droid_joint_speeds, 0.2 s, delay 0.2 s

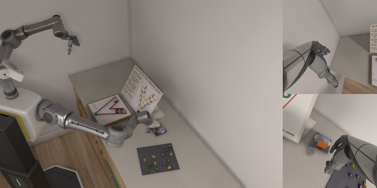R joints -21 86 -11 97 52 -45 72, 415 -744 71, -8 12 -99, 64 -75 -14, 19, tips 16 26 123, 18 75 124, 7 47 80, -11 43 71. L joints 109 34 -70 72 -103 87 -119, 671 -53 492, 0 0 -100, -100 0 0, 104, tips 9 10 133, 25 -112 135, 6 -113 135, -11 -113 131. Torso joints 772. Base. Camera -747 -995 1547, 70 20 -68, 29 -96 1

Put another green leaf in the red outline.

[0.50, -0.18, -0.23, -0.89, 0.53, -0.14, -0.53, 0.82, 0.000, 0.000, 0.000, 0.000, 0.000, 0.000, 0.000, 0.000, 0.000, 0.000, 0.000, 0.000, 0.00, 0.00, 0.00, 0.00, 0.00, 0.00, 0.00, 0.00, 0.000, 0.000, 0.000, 0.000, 0.000, 0.000, 0.000, 0.000, 0.000, 0.000, 0.000, 0.000, 0.000, 0.000, 0.000, 0.00]
